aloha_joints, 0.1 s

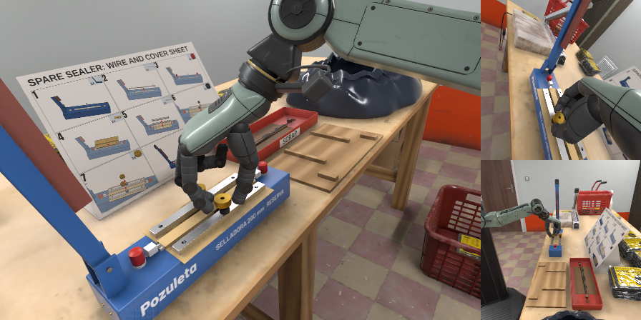R joints -81 10 94 18 -72 -31, 92 551 98, 1 0 -100, -35 94 0, 27, tips 19 33 148, 31 79 150, 8 79 149, -13 48 79. Torso joints 759. Base. Camera -239 406 352, 83 28 -48, 27 -96 -9
[-1.409, 0.175, 1.648, 0.316, -1.257, -0.535, 0.23, 0.019, 0.033, 0.148, 0.031, 0.079, 0.150, 0.008, 0.079, 0.149, -0.013, 0.048, 0.079, 0.759, 0.000, 0.000, 0.000]

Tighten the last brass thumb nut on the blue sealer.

[-1.357, 0.241, 1.557, 0.484, -1.363, -0.848, 0.24, 0.018, 0.032, 0.148, 0.030, 0.080, 0.150, 0.008, 0.079, 0.149, -0.013, 0.048, 0.079, 0.759, 0.000, 0.000, 0.000]
